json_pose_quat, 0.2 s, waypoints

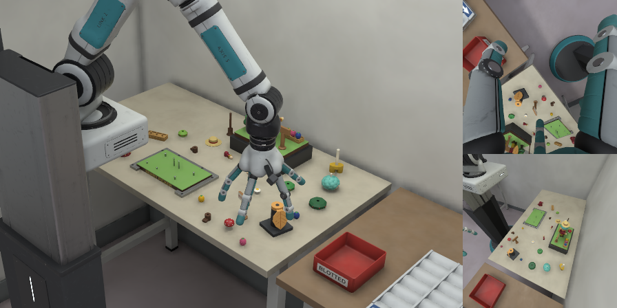R 238 -412 255, 0 0 -100, 0 100 0, 158, tips 0 -90 147, 113 -37 129, 53 73 147, -53 73 147, -113 -37 129. Base. Camera -803 -1252 1176, 64 57 -51, 67 -74 2
{"arm": {"position": [0.238, -0.412, 0.255], "rotation": [0.000, 0.000, -1.000, -0.001], "gripper": 0.158, "thumb": [0.000, -0.090, 0.147], "index": [0.113, -0.037, 0.129], "middle": [0.053, 0.073, 0.147], "ring": [-0.053, 0.073, 0.147], "little": [-0.113, -0.037, 0.129]}, "base": [0.000, 0.000, 0.000]}

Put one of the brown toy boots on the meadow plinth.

{"arm": {"position": [0.238, -0.413, 0.212]}, "base": [0.000, 0.001, 0.000]}
